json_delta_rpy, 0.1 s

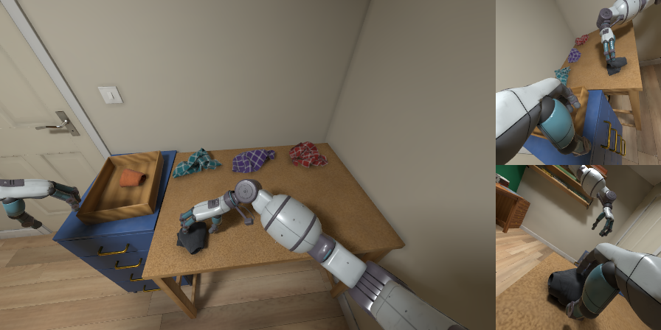R 552 136 859, -3 39 -92, -5 92 39, 73, tips 21 11 153, 30 105 155, 6 105 155. L 564 561 1002, -1 2 -100, -63 78 2, 74, tips 21 -11 153, 30 -105 155, 6 -105 155. Base. Head -6 41. Camera 166 -9 1506, 75 -8 -66, -10 -99 0

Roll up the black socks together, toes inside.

{"right": {"position": {"x": 0.0, "y": -0.7, "z": -5.2}, "rotation": {"roll": 0.7, "pitch": 0.0, "yaw": 0.0}}, "left": {"grip": 0.63}}
